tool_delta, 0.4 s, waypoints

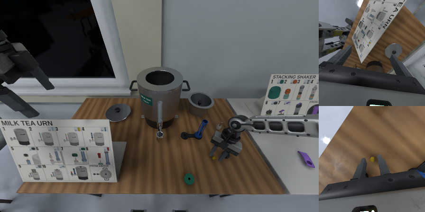R 282 550 197, -20 94 -28, -81 1 59, 32. L -329 191 225, 0 100 0, -34 0 94, 110. Base. Head 0 45. Camera 581, 0 71 71, 100 0 0

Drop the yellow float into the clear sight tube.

R497501506500500500500 E499499
